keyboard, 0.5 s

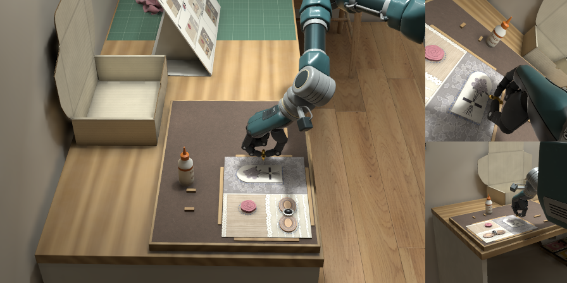R 91 999 1159, -1 100 1, -100 -1 10, 1, tips 18 34 106, 19 56 108, 7 44 64, -10 42 57, -22 42 52. Base. Camera 1833, -2 63 77, 100 3 0

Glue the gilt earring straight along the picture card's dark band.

> d14 f15 s30 q3 x1
